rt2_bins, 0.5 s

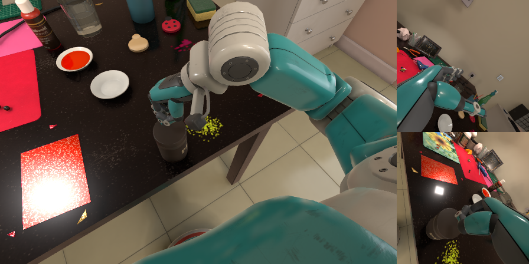R 288 -77 105, -12 15 -98, 79 61 -1, 0, tips 21 38 57, 11 38 84, 4 30 54, -7 27 52, -17 27 51. L 364 118 308, 53 -84 14, -85 -53 5, 63, tips 10 8 81, 14 -69 82, 3 -70 83, -8 -70 80, -19 -69 68. Camera 111 -32 385, 43 -24 -87, -49 -87 0

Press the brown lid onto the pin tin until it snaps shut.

0 126 127 122 128 128 128 255 127 126 127 128 124 127 128 128 128 128 128 127 128 128 126 128 128 128 128 128 128 0 128 128 128 128 128 128 128 128 128 128 128 128 128 128 128
